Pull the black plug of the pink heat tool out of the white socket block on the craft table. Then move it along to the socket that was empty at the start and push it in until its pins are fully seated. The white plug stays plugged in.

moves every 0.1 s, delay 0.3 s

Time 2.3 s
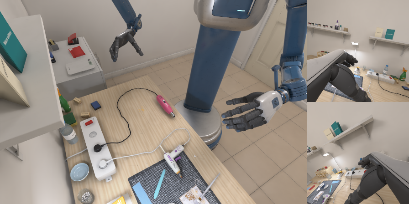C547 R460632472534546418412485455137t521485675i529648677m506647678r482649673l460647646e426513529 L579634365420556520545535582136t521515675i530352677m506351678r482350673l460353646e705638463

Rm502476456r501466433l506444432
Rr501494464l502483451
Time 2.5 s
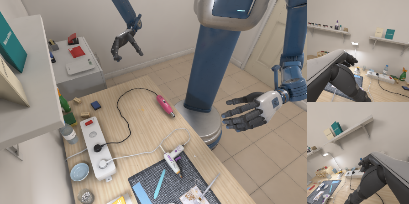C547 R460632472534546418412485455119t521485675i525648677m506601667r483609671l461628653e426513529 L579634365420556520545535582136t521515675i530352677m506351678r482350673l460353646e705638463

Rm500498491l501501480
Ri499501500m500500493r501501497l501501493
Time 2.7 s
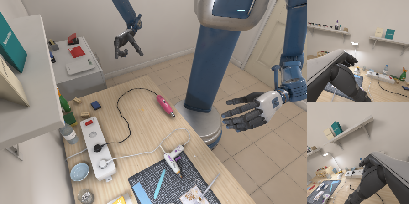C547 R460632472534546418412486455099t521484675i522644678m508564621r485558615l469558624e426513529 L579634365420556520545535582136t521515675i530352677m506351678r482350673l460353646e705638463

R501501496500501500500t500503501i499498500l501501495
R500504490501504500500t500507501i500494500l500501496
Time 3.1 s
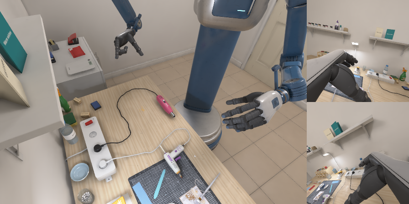C547 R460633472534546418412486456097t521485675i521643678m509562606r486557594l470555586e426513529 L579634365420556520545535582136t521515675i530352677m506351678r482350673l460353646e705638463

R495518464503514498500t500510500i500490500
R494520459504516498500t500510500i500490500
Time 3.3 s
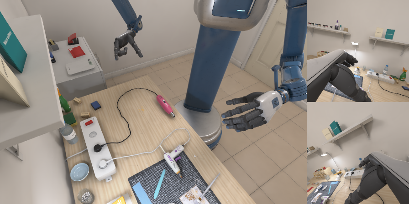C547 R460634469531547417410486459090t522489676i521638678m509562606r486557594l470555585e426514530 L579634365420556520545535582136t521515675i530352677m506351678r482350673l460353646e705638463

R494521457505517498500t500511500i500489500
R494521456505517498500t500511500i500489500
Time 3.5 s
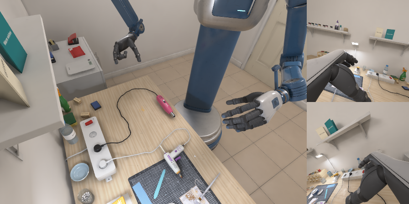C547 R458638462525547415407488466080t522496677i521633678m509562606r486557594l469555585e426518533 L579634365420556520545535582136t521515675i530352677m506351678r482350673l460353646e705638463

R495521457504517498500t500511500i500489500
R495521457504517498500t500510500i500489500
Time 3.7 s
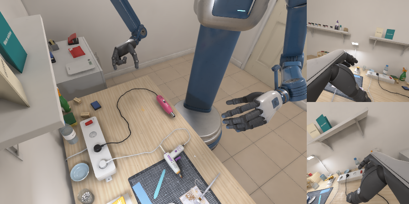C547 R456643453516548414403491477070t522503677i521626678m509562606r486557594l469555585e427525538 L579634365420556520545535582136t521515675i530352677m506351678r482350673l460353646e705638463

R495520458504517498500t500510500i500489500
R494520459504516498500t500510500i500495500
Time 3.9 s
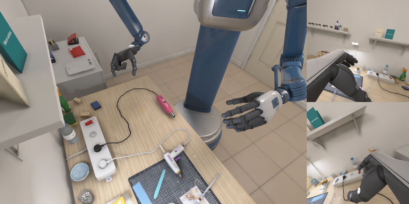C547 R454649441504551414401494492057t522511677i521617678m509562606r486557594l469555585e429542545 L579634365420556520546535582136t521515675i530352677m506351678r482350673l460353646e705638463

R494520459504516498500t500510500i500495500
R494520458504516497500t500500499i500497500
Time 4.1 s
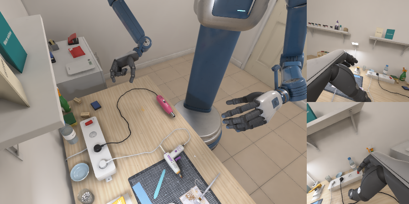C547 R452654432495553415400496504048t522517677i521610678m509562606r486557594l469555585e433557548 L579634365420556520546535582136t521515675i530352677m506351678r482350673l460353646e705638463

R495521457504516497500t500498500i500499500
R494522456504517498500t500501500i500498500
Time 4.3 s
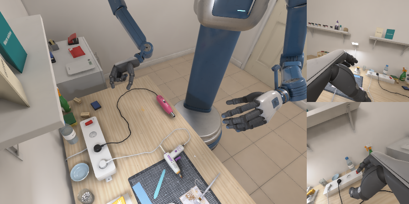C547 R450658423486555418401497515040t522523677i522608678m509562605r486557594l469555585e438572548 L579634365420557520546535582136t521515675i530352677m506351678r482350673l460353646e705638463

R494523455504517498500t500505500
R495522454504517497500t500506500
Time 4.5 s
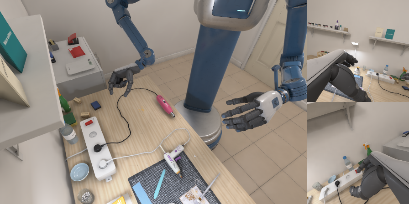C547 R448663414479558421403499526041t522522676i522606678m509562605r486557594l469555585e444588544 L579634365420557520546535582136t521515675i530352677m506351678r482350673l460353646e705638463

R495522454504517497500t500513498i501487498m500500498r500500499l501500499e537551441
R494522454504518498500t499500500i500499500m500500499e537543435
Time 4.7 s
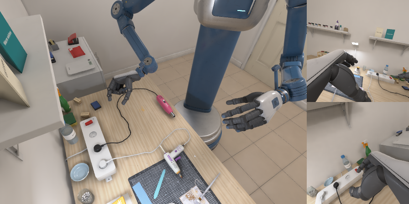C547 R446668404470560426407500537038t522525677i522605678m509562605r486557594l469555585e451602535 L579634365420557520546535582136t521515675i530352677m506351678r482350673l460353646e705638463

R494522454504518498500t499500500m500500501r500500501l501500500e538535430
R494522453504517497500i499506501r500500501l500500501
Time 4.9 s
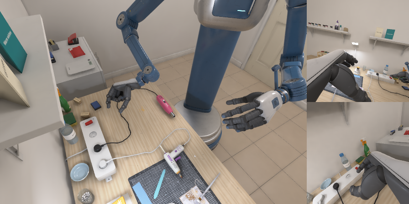C547 R444673394463563432412501548032t522529676i522603678m509562605r486557593l470555584e459613524 L579634365420556520546535582136t521515675i530352677m506351678r482350673l460353646e705638463

R494520455504516497500m500500501
R494518460504515498500e547519434
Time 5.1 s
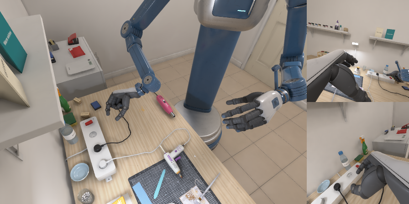C547 R442678385456565438419501559031t521530676i522602678m509562604r486557593l470555584e467620510 L579634365420556520545535582136t521515675i530352677m506351678r482350673l460353646e705638463

R496515467503513499500e548515443
R499511478502509499500e538509458
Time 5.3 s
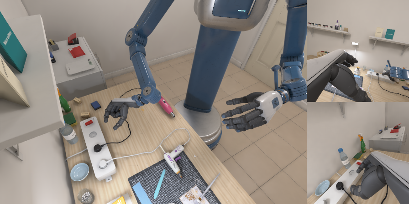C547 R439683375451568446427501568033t521529676i522604678m509562606r486557594l470555585e475625495 L579634365420556520545535582136t521515675i530352677m506351678r482350673l460353646e705638463

R500505488502505500500e523503472
R499501497501503500500
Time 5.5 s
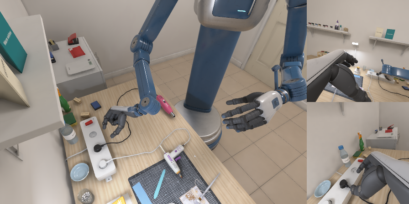C547 R438687367447570452434501575033t521529676i522604678m509562606r486557594l470555585e485628484 L579634365420556520545535582136t521515675i530352677m506351678r482350673l460353646e705638463

R499500501
hold
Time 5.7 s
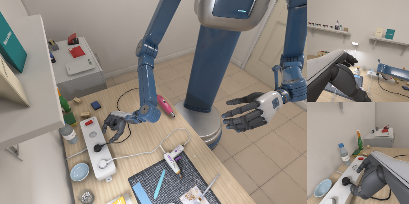C547 R438688364445571455437500577033t521529676i522604678m509562606r486557594l470555585e490629478 L580634365420556520545535582136t521515675i530352677m506351678r482350673l460353646e705638463

hold
hold
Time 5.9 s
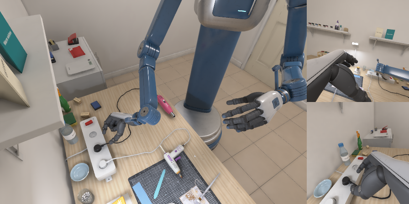C547 R437689364445571456438500578033t521529676i522604678m509562606r486557594l470555585e491629477 L580634365420556520545535582136t521515675i530352677m506351678r482350673l460353646e705638463

hold
R501497502 L501499501
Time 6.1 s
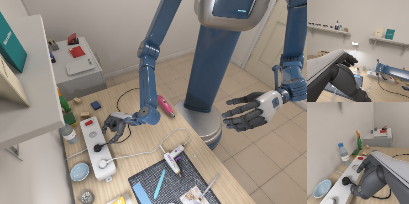C547 R437689364445571456438500578033t521529676i522604678m509562606r486557594l470555585e491629477 L580634365420556520545535582136t521515675i530352677m506351678r482350673l460353646e705638463

hold
hold
hold
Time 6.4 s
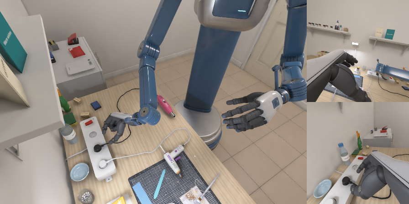C547 R438689364445571456438500578033t521529676i522604678m509562606r486557594l470555585e491629477 L580634365420556520545535582136t521515675i530352677m506351678r482350673l460353646e705638463

R494501497t501502501i500497500e507501493
R488504492t501503500i500496499e514502487
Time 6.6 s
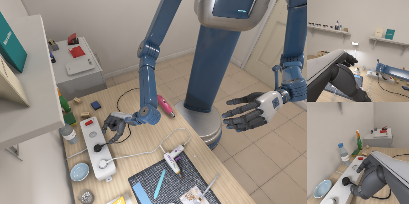C547 R438688364445571456438500578033t521529676i522604678m509562606r486557594l470555585e491629477 L580634365420556520545535582136t521515675i530352677m506351678r482350673l460353646e705638463

R483508488t501515498i501485497m500500497r500500497l501501497e519502482
R480508486t500502500i499498500m500501500r500499500l501500500e520500478
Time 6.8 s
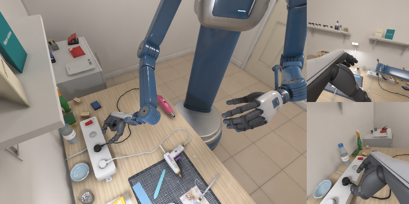C547 R437689364445571456438500578032t521529676i522603678m509562606r486557594l470555585e491629477 L580634365420556520545535582136t521515675i530352677m506351678r482350673l460353646e705638463

R481508487t500508499i500493499m500500499r500500499l501500499e518498477
R484508489t500495501i499505501m500500502r500500502l500500501e515496478
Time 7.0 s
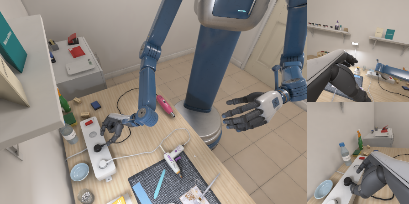C547 R434690362445571456438500578029t521532677i522601678m509562605r486557594l470555585e493630475 L580634365420556520545535582136t521515675i530352677m506351678r482350673l460353646e705638463

R489508493e512496482
R492507496l500500501e509496486
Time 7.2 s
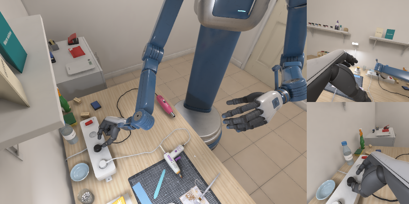C547 R428692358445571456438500578022t522537676i522597677m509562604r486557593l470555584e499630469 L580634365420556520545535582136t521515675i530352677m506351678r482350673l460353646e705638463

R496508498
R497508499
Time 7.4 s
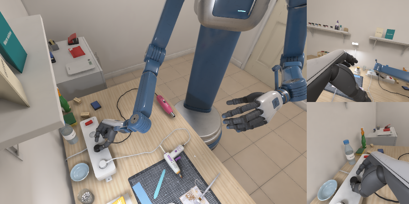C547 R426694356445571456438500578021t522537676i522596677m509562605r486557593l470555584e500630467 L580634365420556520545535582136t521515675i530352677m506351678r482350673l460353646e705638463

R498508499
R499507499
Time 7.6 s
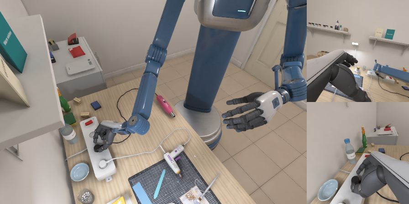C547 R424696355445571456438500578025t522534676i522599678m509562605r486557594l470555585e502629465 L580634365420556520545535582136t521515675i530352677m506351678r482350673l460353646e705638463

R500504500t499499500
hold
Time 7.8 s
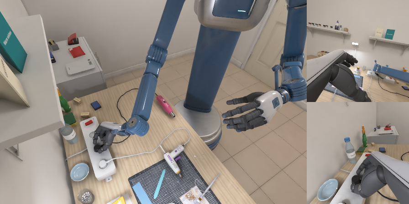C547 R424698354444571456438500578025t522534676i522599678m509562605r486557594l470555585e503628462 L580634365420556520545535582136t521515675i530352677m506351678r482350673l460353646e706638463

Rt497498500
Ri499501501
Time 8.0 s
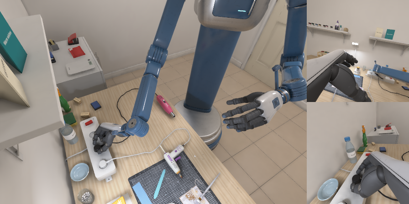C547 R423698354444570456438500578025t524535676i522599678m509562605r486557594l470555585e503628462 L580634365420556520545535582136t521515675i530352677m506351678r482350673l460353646e705638463

Rt497500500
Rt498503500i500497500
R500502502i499495500
Rt498504500
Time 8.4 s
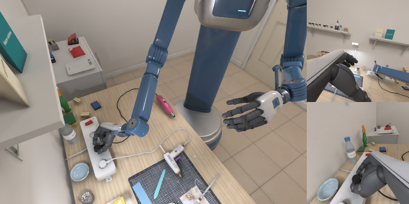C547 R423698354444570456438500578025t523535676i522599678m509562605r486557594l470555585e503628462 L580634365420556520545535582136t521515675i530352677m506351678r482350673l460353646e705638463

Rt498504500i499495500
R500502501t498504500i500494500
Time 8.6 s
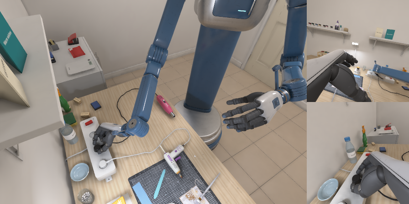C547 R424698354444570456438500578024t523535676i522599678m509562605r486557594l470555585e503628462 L580634365420556520545535582136t521515675i530352677m506351678r482350673l460353646e705638463

Rt498499500i500493500
Ri500493500
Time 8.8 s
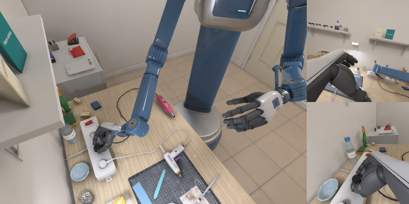C547 R423698354444570456438499578021t523537677i522596678m509562605r486557594l470555585e503628462 L580634365420556520545535582136t521515675i530352677m506351678r482350673l460353646e705638463

Rt499507499i501491498r500500499
Rt501526493i504476492m500500496r500500496l501501497
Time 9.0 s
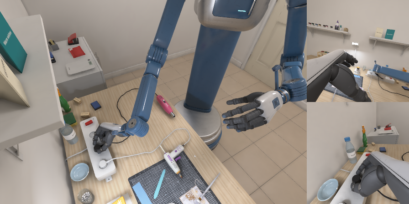C547 R423698354444570456438500578019t523538677i522593679m509562605r486557594l470555585e503628462 L580634365420556520545535582136t521515675i530352677m506351678r482350673l460353646e705638463

Rt503543485i507462483m500499495l501501496
Rt503547481i507457479r500500496
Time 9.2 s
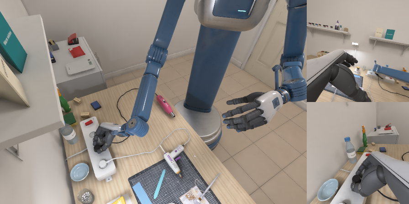C547 R423698354444570456438500578019t523537677i522591679m509562605r486557594l470555585e503628462 L580634365420556520545535582136t521515675i530352677m506351678r482350673l460353646e705638463

Rt504547481i509456479m500500495r500500496l501501496
Rm500500495r500500496
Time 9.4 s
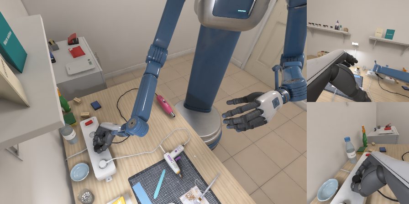C547 R423698354444570456438500578017t523538677i522590679m509562605r486557593l470556584e503628462 L580634365420556520545535582136t521515675i530352677m506351678r482350673l460353646e705638463

Rr500501496l501501497 L500499501
Rm500500496r500501496l500501497
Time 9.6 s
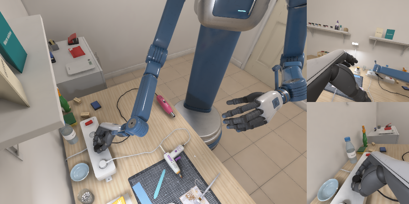C547 R423698354444570456438500578015t523540676i522589678m509561601r486557590l470556581e502628462 L580634365420556520545535582136t521515675i530352677m506351678r482350673l460353646e705638463

Rm500500496r500501496l500500497
Rm500500496r499501496l500501497
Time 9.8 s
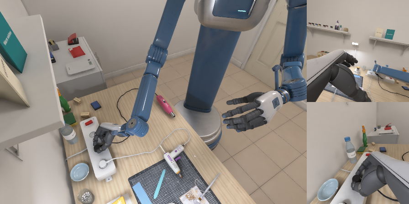C547 R423698354444570456438500578015t523540676i522590678m509562598r486557587l470557579e503628462 L580634365420556520545535582136t521515675i530352677m506351678r482350673l460353646e705638463

R501499501m500500496r499501496l500501497
R501497502
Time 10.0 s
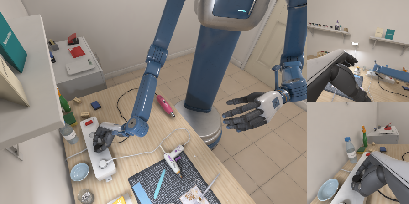C547 R423698354444570456438500578014t523540676i522590678m509561596r486558585l470558577e502628462 L580634365420556520545535582136t521515675i530352677m506351678r482350673l460353646e705638463

R501495501m500502498r500502498l500501498
R501493501t503540486i507461484m500502498r500502498l500501498
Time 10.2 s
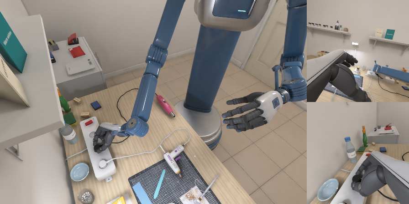C547 R423698354444570456438500578014t523540676i522590678m509562593r486558583l470558575e502628462 L580634365420556520545535582136t521515675i530352677m506351678r482350673l460353646e705638463

R501492501t503538486i507464485m500502498
R501490501t504542484i508460482r499502499
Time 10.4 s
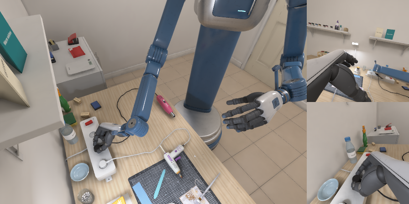C547 R423698354445571456438500578015t523540676i522590678m509562591r486559581l469559573e502628462 L580634365420556520545535582136t521515675i530352677m506351678r482350673l460353646e705638463

R501488501t505546481i509456479
R501487502
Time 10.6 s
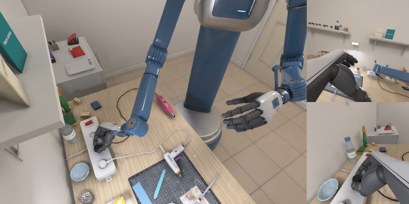C547 R423698354445571456438500578016t522540676i522590678m509563589r486560579l469560572e502628462 L579634365420556520545535582136t521515675i530352677m506351678r482350673l460353646e705639463

hold
Rl501500501
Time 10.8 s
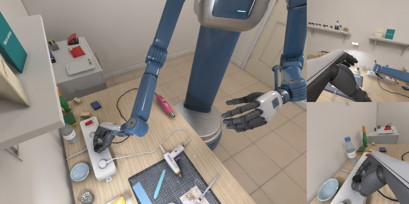C547 R423698354445571456438500578016t521540676i521590678m509564589r486561579l469560572e502628463 L579634365420556520545535582136t521515675i530352677m506351678r482350673l460353646e706638463

hold
R501501501t504540485i507461483l501500500
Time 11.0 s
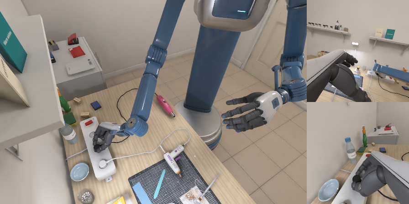C547 R423695354445571456438500578016t522540676i521590678m509564588r485561579l469560572e502628463 L579634365420556520545535582136t521515675i530352677m506351678r482350673l460353646e706638463

R501499501t503533489i506468488m500501497r500501497l500501498
R500493502t502526492i504474491
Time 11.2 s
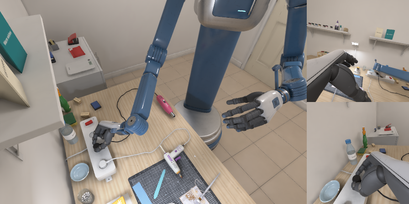C547 R423694354445571456438500578016t522540676i521590678m509564588r485562579l469560572e502628463 L580634366420556520545535582136t521515675i530352677m506351678r482350673l460353646e706638463

R499486504t501518495i501482494m500501497
R495483512t501519495i501480494m500500501r500501500l500499500
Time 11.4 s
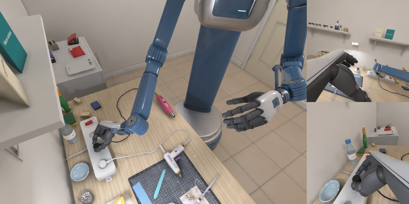C547 R423695354445571456438500578016t523540676i523590678m509564588r485562579l469560572e502629463 L580634365420556520545535582136t521515675i530352677m506351678r482350673l460353646e705638463

R490487520t501514497i502486496r500500501e501508517
R484493529t501515497i502485496m500499502l501499501e500510523
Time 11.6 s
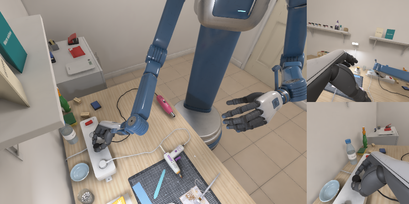C547 R423693354445571456438500578017t523540676i522590678m509565586r485562577l468561570e502629465 L580634365420556520545535582136t521515675i530352677m506351678r482350673l460353646e705638463

R483497532t501518495i502483495m500499502r500499501l501499501e495508526
R482499533t502521494i503481494e490506527
